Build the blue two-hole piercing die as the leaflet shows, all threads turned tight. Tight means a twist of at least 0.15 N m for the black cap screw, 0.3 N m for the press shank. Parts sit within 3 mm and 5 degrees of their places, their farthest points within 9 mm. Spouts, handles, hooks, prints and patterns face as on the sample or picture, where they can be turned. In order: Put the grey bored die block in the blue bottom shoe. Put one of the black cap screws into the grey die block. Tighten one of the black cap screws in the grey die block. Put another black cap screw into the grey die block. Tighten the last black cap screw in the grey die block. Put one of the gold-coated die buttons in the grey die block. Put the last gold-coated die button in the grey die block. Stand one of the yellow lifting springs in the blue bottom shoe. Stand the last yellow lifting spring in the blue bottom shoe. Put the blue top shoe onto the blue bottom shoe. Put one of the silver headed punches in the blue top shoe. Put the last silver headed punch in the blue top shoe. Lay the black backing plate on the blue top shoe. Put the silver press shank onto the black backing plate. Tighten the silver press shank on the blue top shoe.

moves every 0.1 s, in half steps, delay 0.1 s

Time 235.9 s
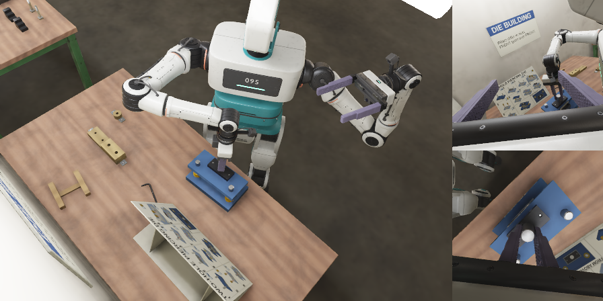C557 R513788412497600495484494401026e443712430 L589697416407515465469522592128e659762439

R504500499499608494500
R504500499499608494500
R504500499499610494500
R502502498499610494500
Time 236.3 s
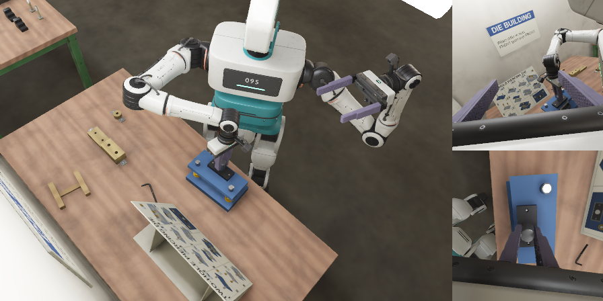C557 R513788412496600495417494445026e443711431 L589697416407515465469522592128e659762439

R503500496497610493500e502488502
R503500496497610493500
R503500496497610493500
R503502496497610493500
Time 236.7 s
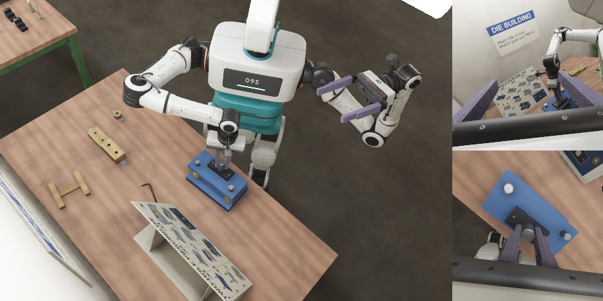C557 R514788412496600496403497525026e444709431 L589698416407515465469522592128e659762439

R501500496497610493500e499488504
R500500498497608493500
R500500498497594495500
R500500498497572495510
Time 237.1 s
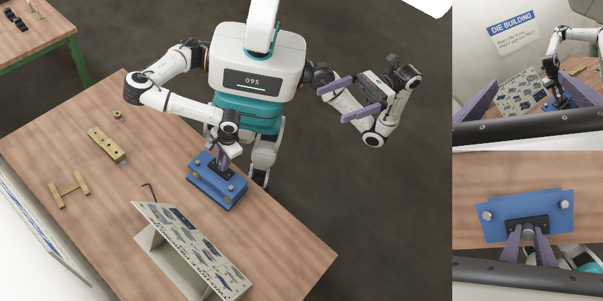C557 R514788412496600496451502587026e444706431 L589698416407515465469522592128e659762439

R500500498499540496507
R500500498500514498500
hold
hold
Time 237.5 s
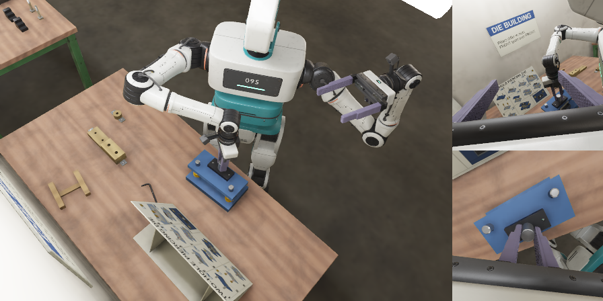C557 R514788412496600496475503597026e445705431 L589697416407515465469522592128e659762439

hold
hold
hold
R500500500500494498500
R500500500502470500500
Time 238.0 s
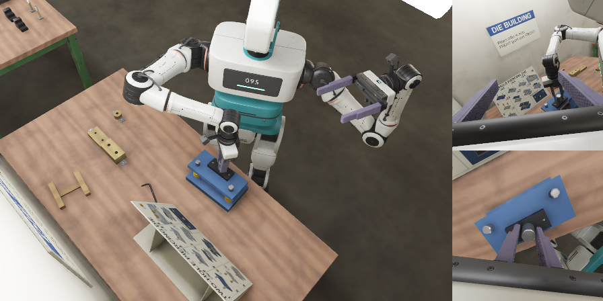C557 R514788412497600496475503597033e445705431 L589698416407515465469522592128e659762439

R500502502502442502500
R500500500502418502500
R500500500503400505500e496504499
R500500500503392505500
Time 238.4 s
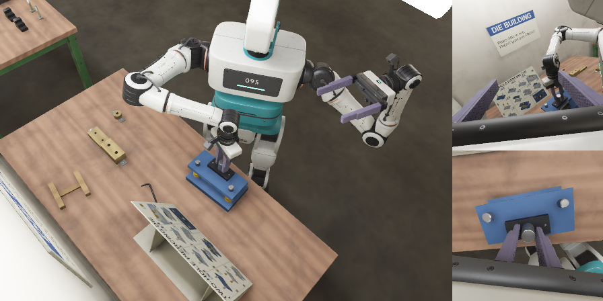C557 R514788412497600496447502585033e444707431 L589698416407515465469522592128e659762439

R500500500503390505500
R500500500503390505500
R500500500503390505500
R500500500503390505500
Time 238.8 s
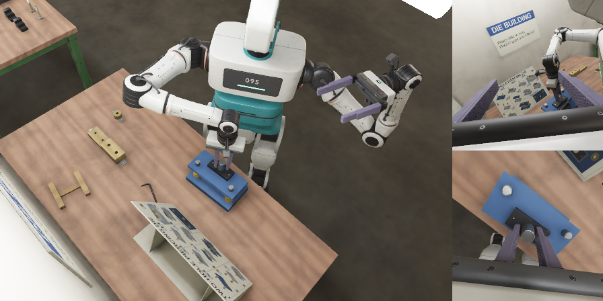C557 R514788412497600496402498519033e443709431 L589698416407515465469522592128e659762439

R500500500503390505500e498506500
R500500500503392505500
R500500500503392505500
R500500500503390505500
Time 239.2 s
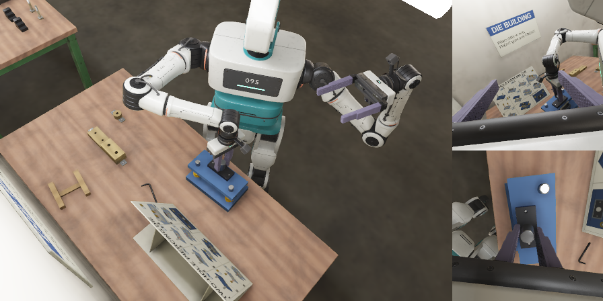C557 R514788412497600496426495433033e443711430 L589698416407515465469522592128e659762439

R500500500505390505500
R500500500505390505500e498502500
R500502500504390503500
R500500500504390503500
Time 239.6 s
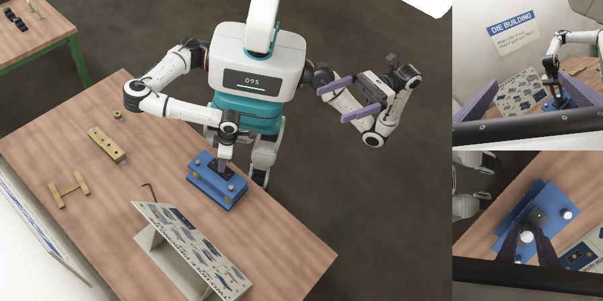C557 R514788412497600496501496400033e443713430 L589698416407515465469522592128e659762439

R500500500503392505500
R500500500503392505500
R500500502503390505500e500502500
R500500500503390505500
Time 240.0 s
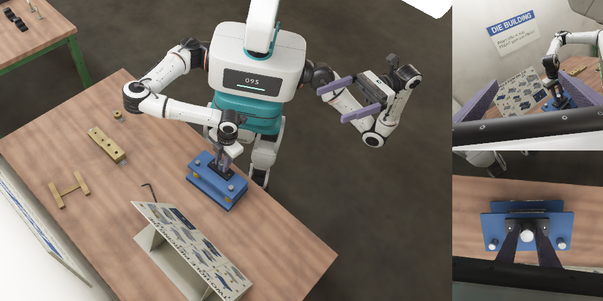C557 R514788412497600496567499425033e442715430 L589698416407515465469522592128e659762439

R500500500503390505500
R500500500503390505500
R500500500503390505500
R500500500503392505500e502502498
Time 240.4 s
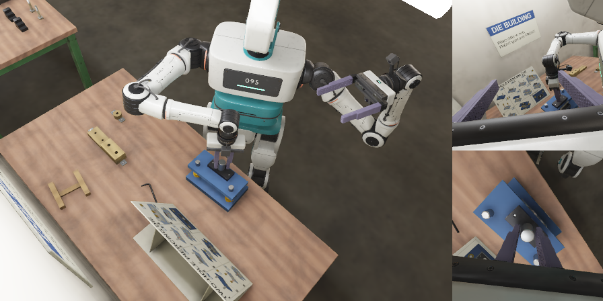C557 R514788412497600496599503510033e442717430 L589698416407515465469522592128e659762439

R500500500503394505500
R500500500503408505500
R500500500502428502500
R500500500502460500500
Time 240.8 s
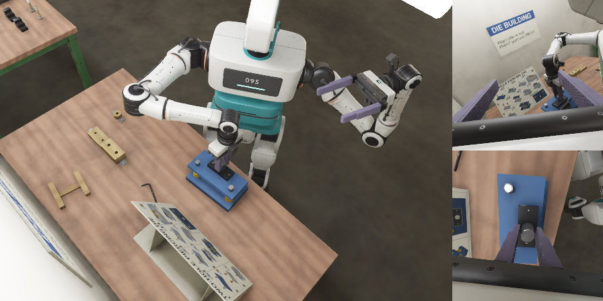C557 R514788412497600496564505577033e442718430 L589698416407515465469522592128e659762439

R500500500500486500500
hold
R500500500500500500467
hold
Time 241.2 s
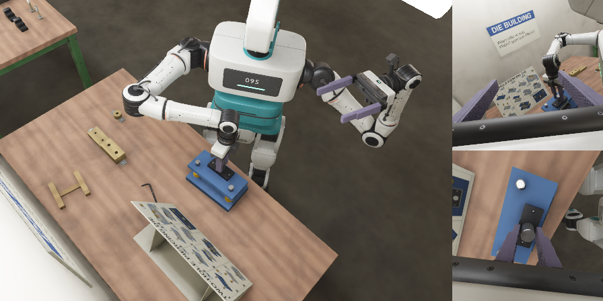C557 R514788412497600496549505587033e442718430 L589698416407515465469522592128e659762439

hold
hold
hold
hold
R500500500498530500500
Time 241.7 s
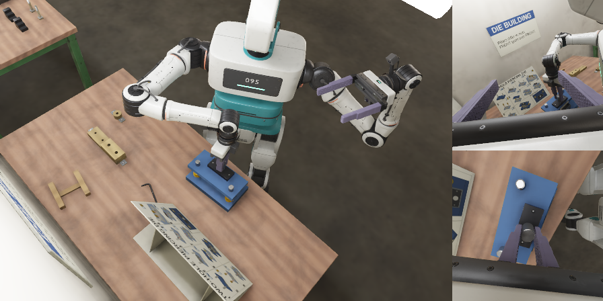C557 R514788412497600496549505587026e442718430 L589698416407515465469522592128e659762439

R500500500498562498500
R500500500498584498500e502490500
R500500500498600498500
R500500500499608496500
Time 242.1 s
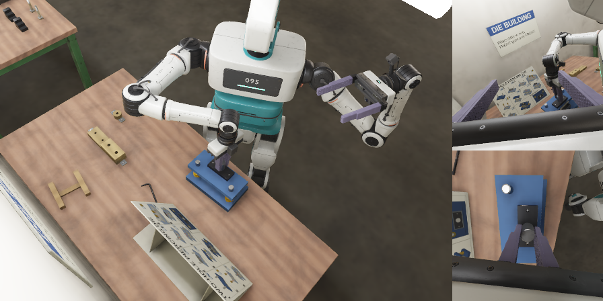C557 R514788412497600495579505561026e442717430 L589698416407515465469522592128e659762439

R500500500499610496500
R500500500499610496500
R502502500499610496500e504490499
R502502500499610496500
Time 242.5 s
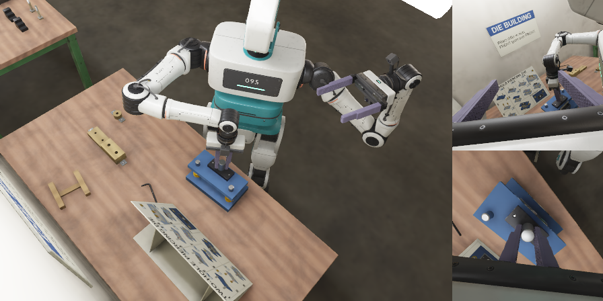C557 R514788412497600495599502483026e442716430 L589697416407515465469522592128e659762439

R502500500499610496500
R502500500499610494500
R502502500499610494500
R504502501499610494500e502490500
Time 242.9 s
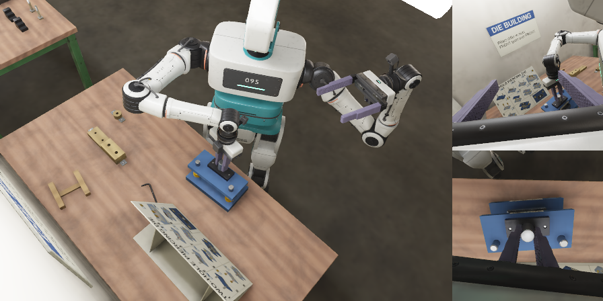C557 R513788412497600495554497416026e442714430 L589698416407515465469522592128e659762439

R504500501499608494500
R504500501499608494500
R504502499499610494500
R504500499499610492500
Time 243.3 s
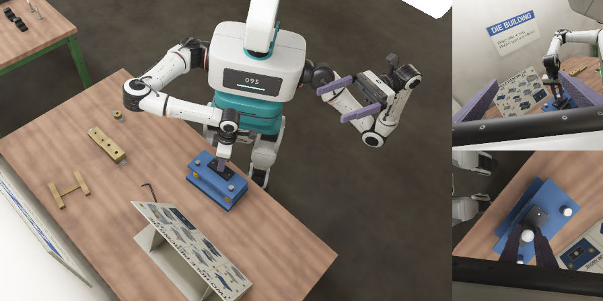C557 R513788412496600495475494403026e443712430 L589698416407515465469522592128e659762439

R504500499497610491500e499488504
R502502498497610493500
R502502498497610493500
R502500498497610493500
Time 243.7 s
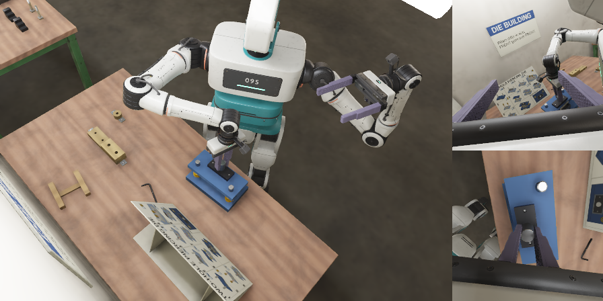C557 R513788412496600495417494445026e444710430 L589698416407515465469522592128e659762439

R503500496497610493500
R503500496497610493500
R503500496497610493500
R500500498497610493500e499488504
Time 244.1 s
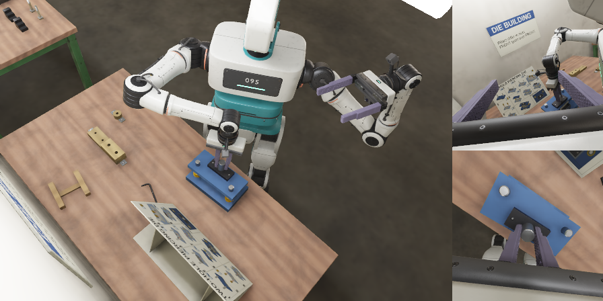C557 R514788412496600496406498535026e444709431 L589697416407515465469522592128e659762439

R500500498497608493500
R500500498497592495500
R500500498497572495510
R500500498498542498507
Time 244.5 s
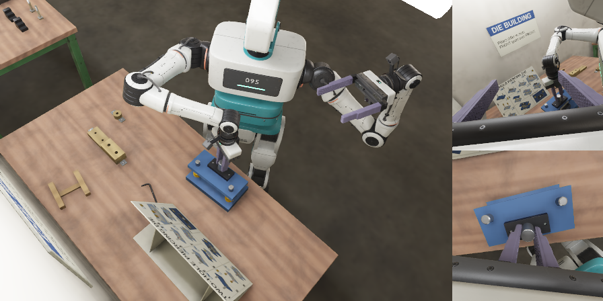C557 R514788412496600496457502590026e444707431 L589698416407515465469522592128e659762439

hold
hold
hold
hold
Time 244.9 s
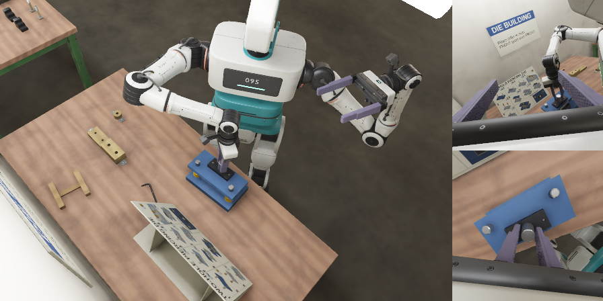C557 R514788412497600496475503597033e444706431 L589698416407515465469522592128e659762439

R500500500500494500500
R500500500502472500500
R500500502502444502500
R500500500504416503500
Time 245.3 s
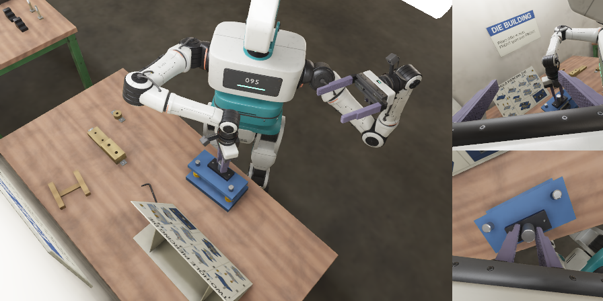C557 R514788412497600496466503594033e444707431 L589698416407515465469522592128e659762439

R500502500503398505500e498504500
R500502500503392505500
R500500500503392505500
R500500500503392505500
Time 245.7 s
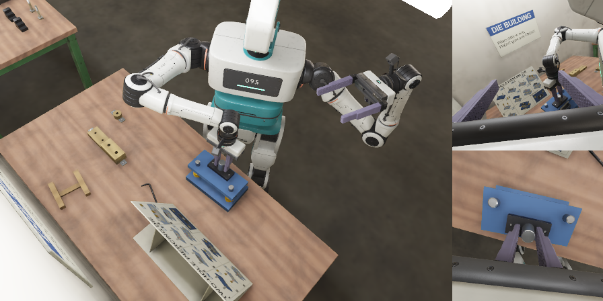C557 R514788412497600496413499549033e444708431 L589698416407515465469522592128e659762439

R500500500504390503500
R500500500504390503500
R500500500503390505500
R500500500503390505500e502502498
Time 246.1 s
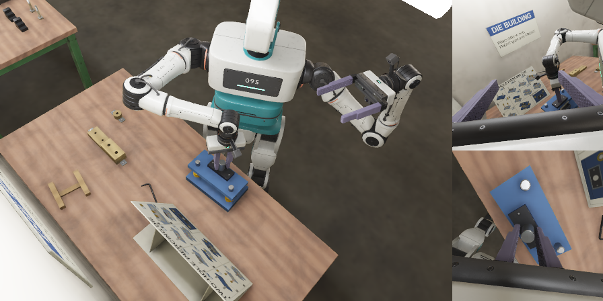C557 R514788412497600496405496468033e443711431 L589698416407515465469522592128e659762439

R500500500503392505500
R500500500503392505500
R500500500503390505500
R500500500504390503500
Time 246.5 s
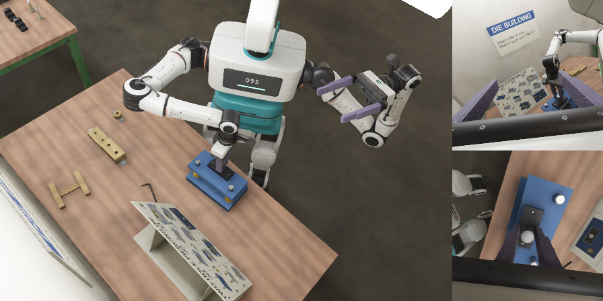C557 R514788412497600496459495409033e443713430 L589698416407515465469522592128e659762439

R500500500504390503500
R500500500503390505500e500502500
R500500500503392505500
R500500500503392505500
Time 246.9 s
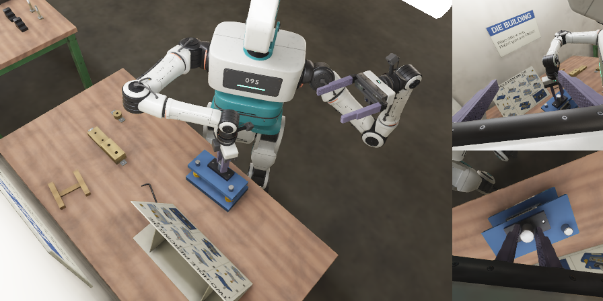C557 R514788412497600496541497409033e442714430 L589698416407515465469522592128e659762439

R500500500503390505500
R500500500503390505500
R500500500503390505500e504498499
R500500500503390505500
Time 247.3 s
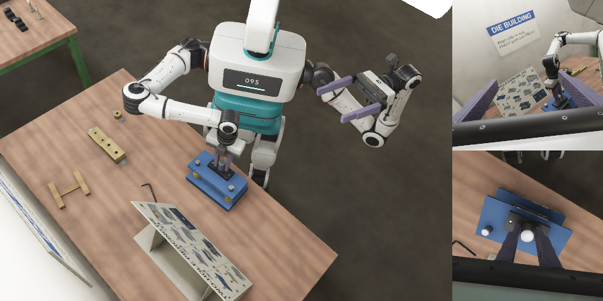C557 R514788412497600496595501468033e442716430 L589698416407515465469522592128e659762439

R500500500503392505500
R500500500503392505500
R500500500503394505500
R500500500503408505500
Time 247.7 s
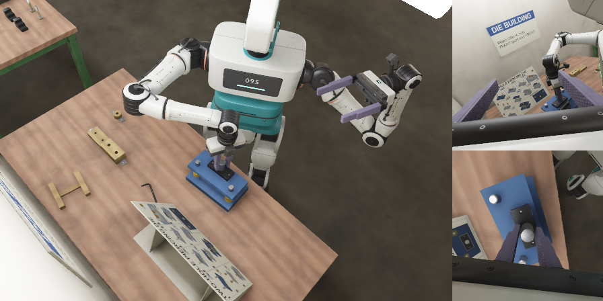C557 R514788412497600496587504548033e442717430 L589698416407515465469522592128e659762439

R500500500502428502500
R500500500500460500500
R500500500500486500500
R500500500
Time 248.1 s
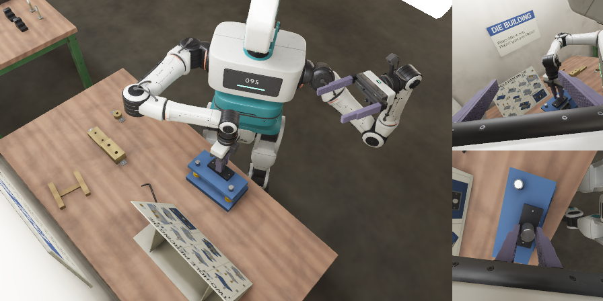C557 R514788412498600496551505586033e442718430 L589698416407515465469522592128e659762439

R500500500500500500467
hold
hold
hold
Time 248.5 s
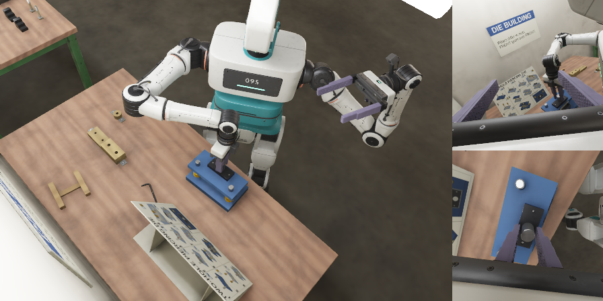C557 R514788412498600496549505587027e442718430 L589698416407515465469522592128e659762439

hold
hold
R500500500500530500500
R500500500498562498500e502490500
R500500500498584498500
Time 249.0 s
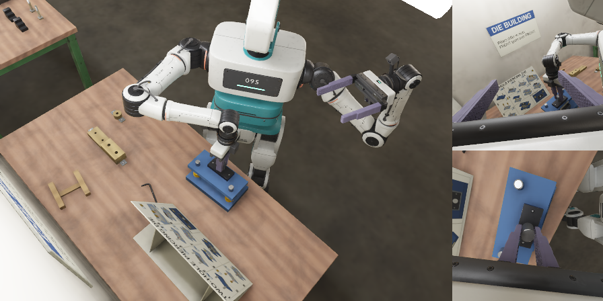C557 R514788412498600496557505582026e442718430 L589698416407515465469522592128e659762439

R500500500498600498500
R500500500499608496500
R500500500499610496500
R502500500499610496500e504490499
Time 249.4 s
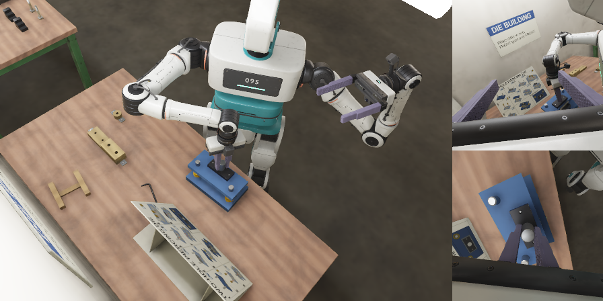C557 R514788412497600495597504524026e442717430 L589698416407515465469522592128e659762439

R502502500499610496500
R502500500501610496500
R502500500501610494500
R502500500499610494500
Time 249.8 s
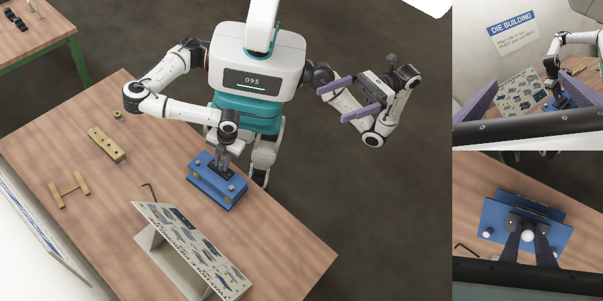C557 R514788412497600495588500453026e442715430 L589697416407515465469522592128e659762439

R504502501499610494500e504488501
R504502501499610494500
R504502501499610494500
R504502501499608494500
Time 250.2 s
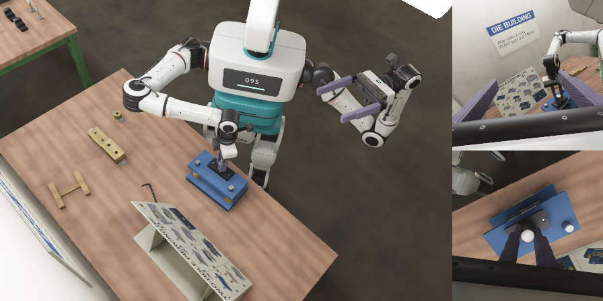C557 R513788412496600495514495401026e443713430 L589698416407515465469522592128e659762439

R504502499499608494500
R504502499499610494500
R504500499497610493500
R502500498497610493500e502488502
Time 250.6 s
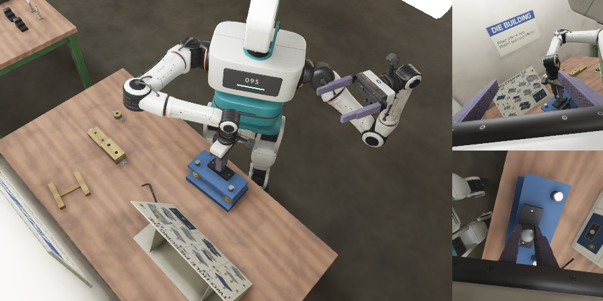C557 R513788412496600495445494416026e443712430 L589697416407515465469522592128e659762439

R502500498497610493500
R503500496497610493500
R503500496497610493500
R503500496497610493500
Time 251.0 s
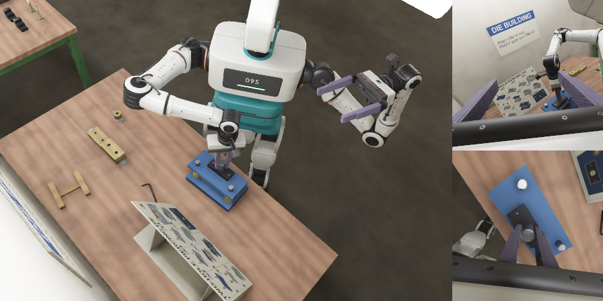C557 R514788412496600496400496495026e444710430 L589697416407515465469522592128e659762439

R503500496497610493500
R500500498497610493500e501486504
R500500498497608493500
R500500498497592495500
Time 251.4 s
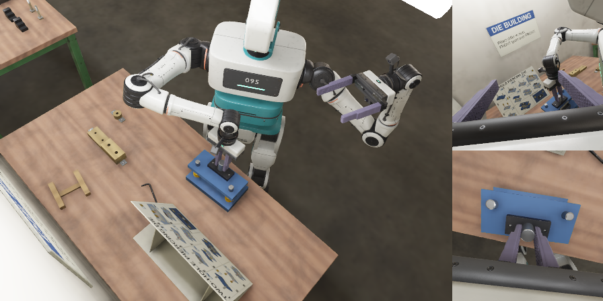C557 R514788412496600496429500570026e444708431 L589698416407515465469522592128e659762439

R500500498497572495510
R500500498498542498507
R500500498500514498500
hold
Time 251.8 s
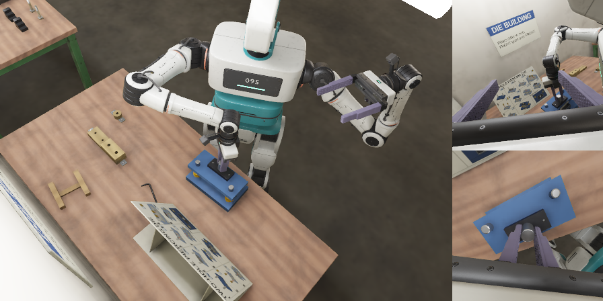C557 R514788412496600496475503597026e444706431 L589698416407515465469522592128e659762439

hold
hold
R500500502500494500500
R500500500500470500500
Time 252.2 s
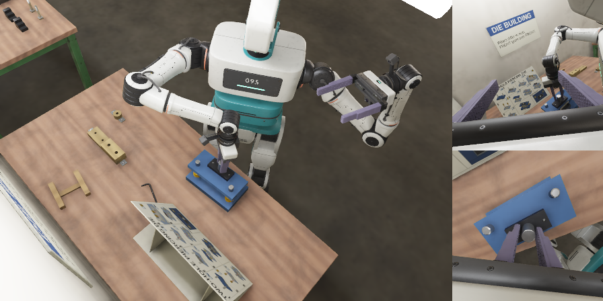C557 R514788412497600496476503597033e444707431 L589698416407515465469522592128e659762439

R500500500502442502500
R500500500503418505500
R500500500503400505500
R500502500503392505500e496506499
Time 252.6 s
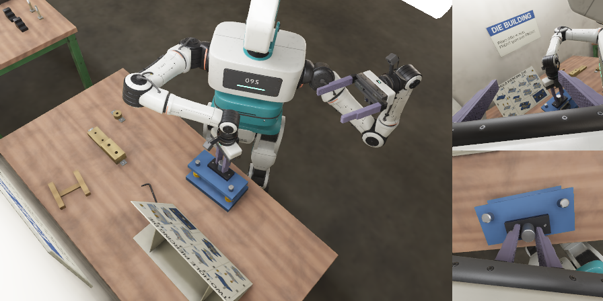C557 R514788412497600496440501580033e444708431 L589698416407515465469522592128e659762439

R500500500503390505500
R500500500503390505500
R500500500504390503500
R498500500504390503500
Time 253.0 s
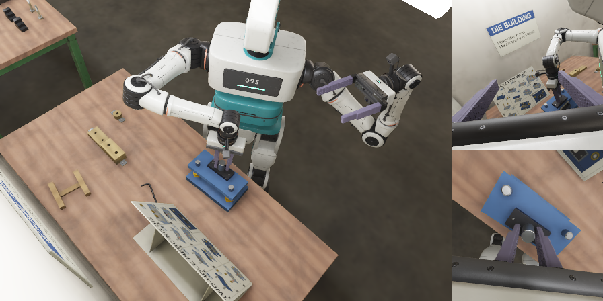C557 R514788412497600496402498520033e444710430 L589698416407515465469522592128e659762439

R500500500503390505500
R502500500503392505500e502502498
R500500500503392505500
R500500500503390505500
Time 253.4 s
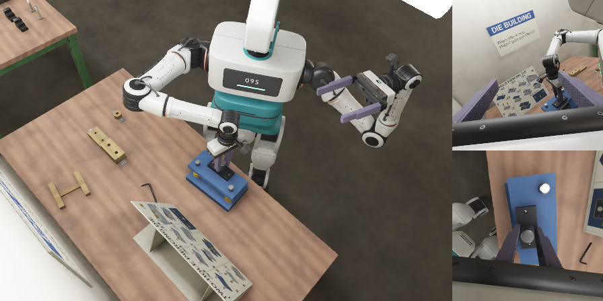C557 R514788412497600496426495433033e443712430 L589698416407515465469522592128e659762439

R500500500503390505500
R500500500503390505500
R500500500503390505500
R500500500503390505500e500500500
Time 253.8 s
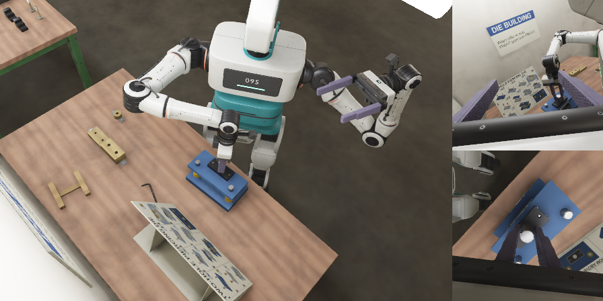C557 R514788412497600496500496400033e443714430 L589698416407515465469522592128e659762439

R500500500503392505500
R500500500503392505500
R500502500505390505500
R500500500505390505500
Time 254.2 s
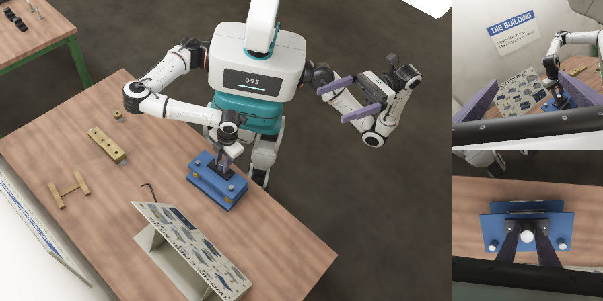C557 R514788412497600495573499432033e443715430 L589698416407515465469522592128e659762439

R500500500503390505500
R500500500503390505500e496498501
R500500500503390505500
R500500500503392505500
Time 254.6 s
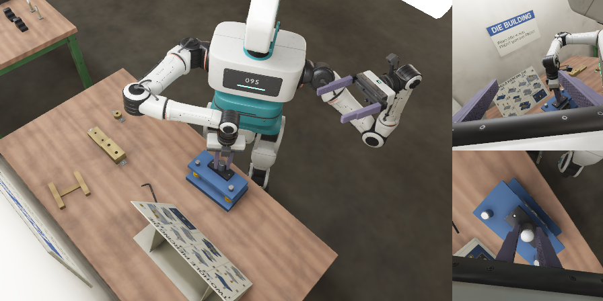C557 R514789412497600496600503509033e442717430 L589698416407515465469522592128e659762439

R500500500503394505500
R500500500504408503500
R500500500504428503500
R500500500502460502500
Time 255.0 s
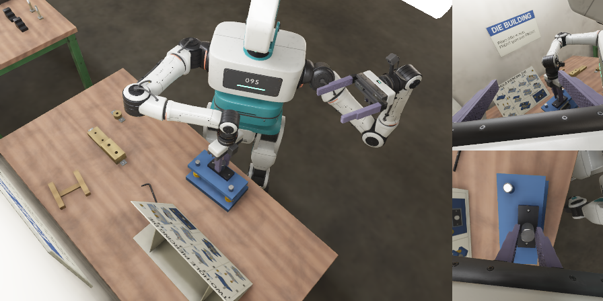C557 R514788412497600496565505576033e442718430 L589698416407515465469522592128e659762439

R500500500500486500500
hold
R500500500500500500467
hold
